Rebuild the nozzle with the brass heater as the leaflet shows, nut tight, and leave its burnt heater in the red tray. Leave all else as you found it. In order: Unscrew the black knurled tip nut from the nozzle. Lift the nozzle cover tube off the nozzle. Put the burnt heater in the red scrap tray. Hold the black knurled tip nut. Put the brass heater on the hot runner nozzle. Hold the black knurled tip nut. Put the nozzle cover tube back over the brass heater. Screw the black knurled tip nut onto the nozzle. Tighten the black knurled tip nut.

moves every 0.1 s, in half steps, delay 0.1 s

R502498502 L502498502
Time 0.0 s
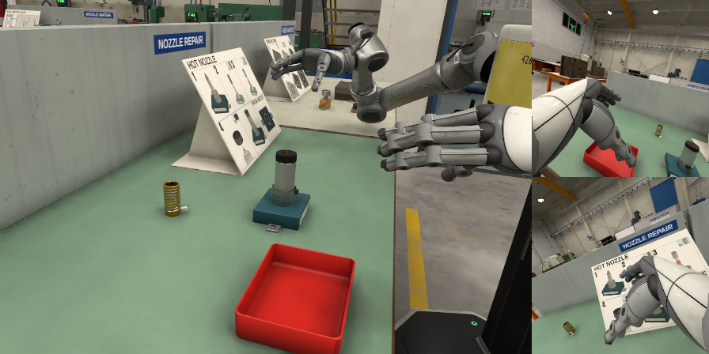C523 R520539502442544432419478555104t509490633i525612635m507613635r489613631e597573589 L546539354442552563581540543104t509510633i525388635m506387635r489387631e682535317

B500500506
B500500521
B500500539
B500500552
B500500555
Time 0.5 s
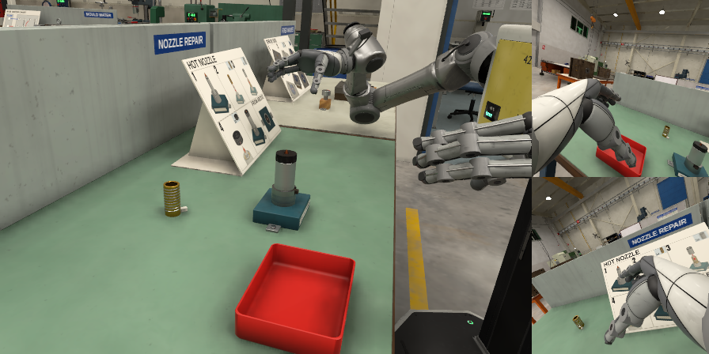C523 R517539487449544426414478546104t509490633i525612635m507613635r489613631e585573582 L557539343436552556576540551104t509510633i525388635m506387635r489387631e696535319

B500500549
B500500534
B500500516
hold
hold
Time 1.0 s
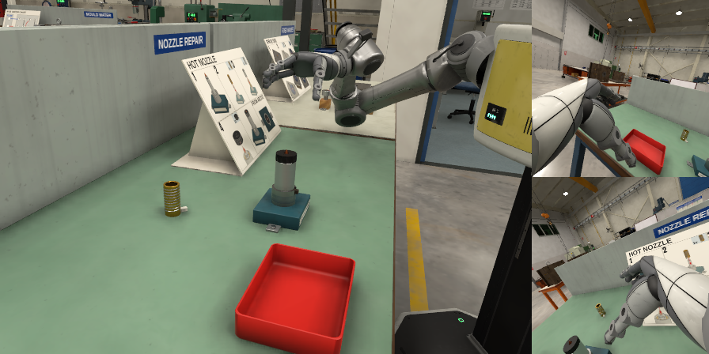C523 R516539472457545422410478537104t509490633i525612635m507613635r489613631e573573572 L571539332430552550571540558104t509510633i525388635m506387635r489387631e711535323

hold
hold
R500498488506502496500t500502501i500498501m500498500r500498500 L488510506500500498500t500498501i500502501m500502500r500502500
R499498474514504490500t501505501i500495501m500494500r500495500 L470524511500502496500t501495501i500505501m500506500r500506500
R493496452522506483500t501508500i500492500m500491500r500492500 L448540515500504492500t501492500i500508500m500509500r500509500
R494496436531506477500t502509500i500492499m500490500r500490500 L431554520500504490500t502490500i500508499m500510500r500510500
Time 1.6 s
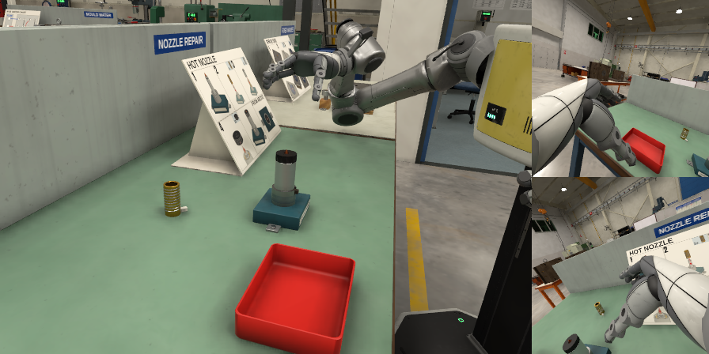C523 R515540468457552426410480538097t509494634i525606637m507608635r489609631e565568565 L566542333432553550572538558097t509506634i525393637m506392635r489391631e704538320

R492494418539508471500t502510500m500490500r500489500e397386397 L417568530500504486500t502490500m500510500r500510500
R492494408545508469500t502510500i500495499m500490500r500489500e401348390 L409574538500504484500t502490500i500506499m500510500r500510500
R492492404549510467500t502510500i500493500m500489500r500490500e417330380 L405574544498506482500t502490500i500508500m500511500r500510500
R490494406549510465500t502510500i500490500m500489500r500490500e443332367 L405570550498506482500t502490500i500510500m500511500r500510500
R490494406549510465500t502511500i500489500m500489500r500490500e465344361 L404566560500506480500t502490500i500510500m500511500r500511500
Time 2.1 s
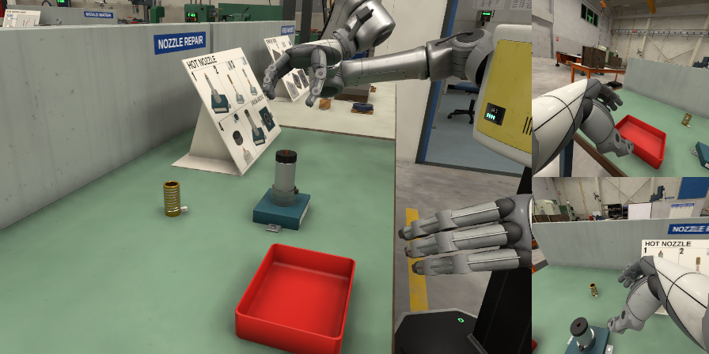C523 R513541446471584454409491540067t512510634i525595635m507591635r489592631e542531534 L543562342443562554580527554066t512490634i525406635m506409635r489408631e676547312

R490494406547510467500t501504500i500489500m500495500r500495500e490360354 L406562570501508478500t501496500i500506500m500505500r500505500
R490496412547510467500t500503500i500495500m500496500r500496500e510382348 L412552582499508476500t500497500i500505500m500503500r500504500
R490502422543508469500t500499500i500500501m500499500e526406357 L422540590499508474500t500501500i500501500
R493518440529506479500t500507500i500497500m500497500r500498500e527442387 L438524592499508476500t500493500i500504500m500503500
R495534460514504490500t500501500i500498500m500499500e522470427 L456512587498508480500t500499500i500501500m500501500
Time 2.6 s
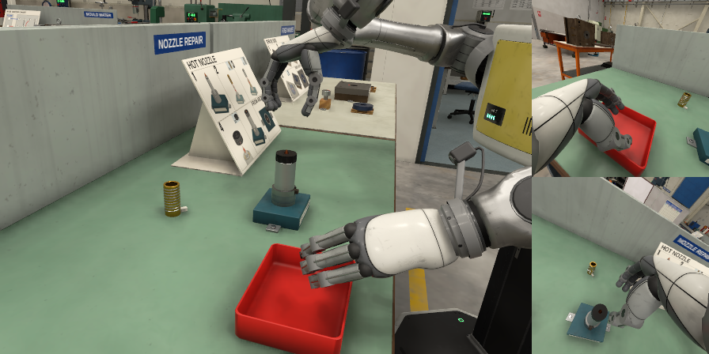C523 R511542425495600493411499546051t513517634i525585636m506583635r489584631e544505503 L522576359459570558587511548051t513483634i525415635m506417635r489416631e649552313

R498538482506500496500t500501500e513486464 L474502567500506484500t500497500i500502500m500501500
R500530496t500499500e506490488 L485496546500504490500t500501500i500501500m500499500
R502516500 L495496522
L500498510t500501500
hold
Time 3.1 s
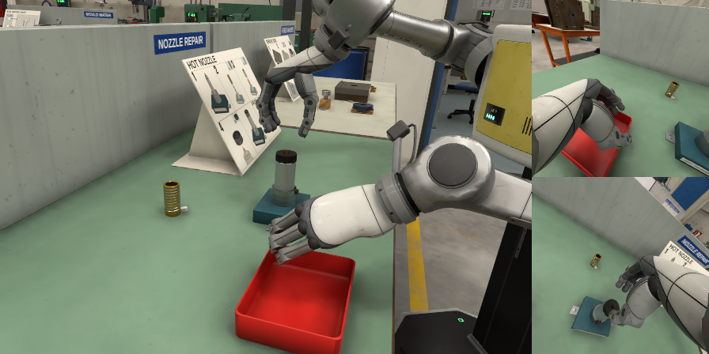C523 R510550420500600501412500547047t513519634i525582636m506582635r489583631e547500494 L515578374471575560590500544047t513481634i525417635m506417635r489417631e633553316

hold
L502498502
R502498504
R504498506 L504496502
R504496506
R504496504 L504496502
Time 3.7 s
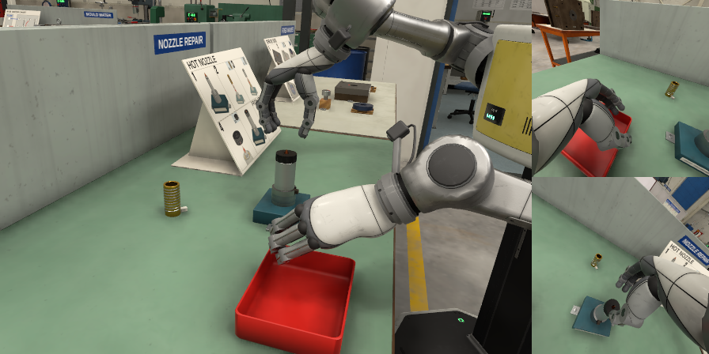C523 R510550420500600501412500547047t513519634i525582636m506582635r489583631e547500494 L515578374470575560590500544048t513481634i525417635m506417635r489417631e633553316

hold
hold
hold
R502510508e500498502
R504524516e498496506
R504534520e498496512
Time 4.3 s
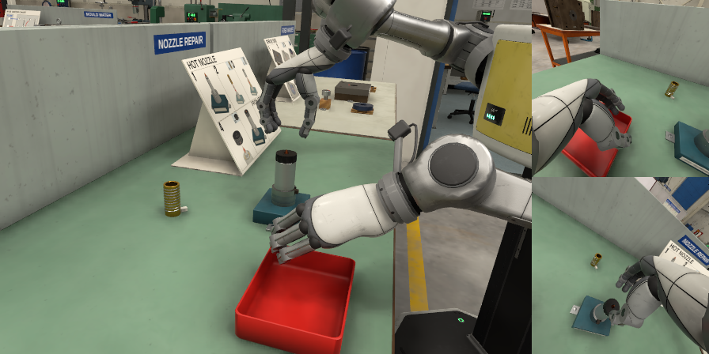C523 R511552421500600501412500547047t513519634i525582636m506582635r489583631e546499495 L515578374470575560590500544048t513481634i525417635m506417635r489417631e633553316

R504538518e498500508 L502498504
R504538514e498506504
R504536510
R502528506
R502522504
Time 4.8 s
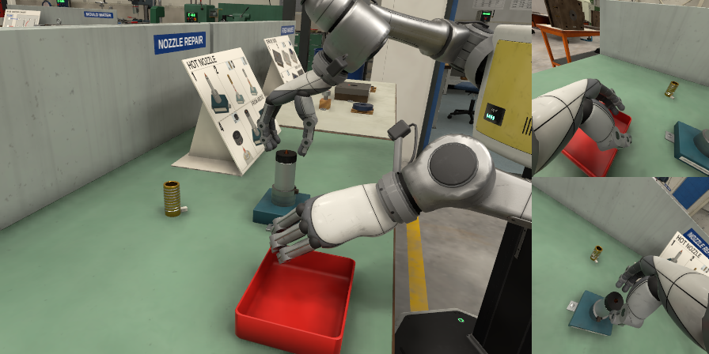C523 R511562424500600501412500547047t513519634i525582636m506582635r489583631e546500498 L515578374470575560590500544048t513481634i525417635m506417635r489417631e633553316

R502512502
hold
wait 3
Rt500502500i500498500m500498500r500498500
Rt501505500i500495500m500495500r500495500
Ri500495500m500495500r500495500
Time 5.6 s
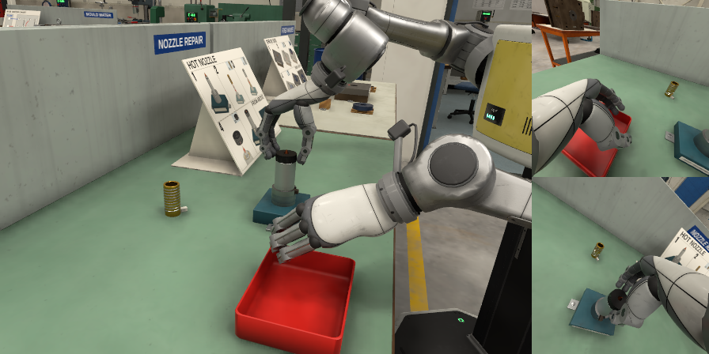C523 R511564424500600501412500547045t514520634i525581636m506581635r489582631e546502497 L515578374470575560590500544048t513481634i525417635m506417635r489417631e633553316

Rt501504500i500495500m500495500r500495500
Rt500499500i500495500m500495500r500495500
R502498504i500495500m500495500r500495500
Ri500494500m500498500r500495500
Ri500494500m500501500r500495500
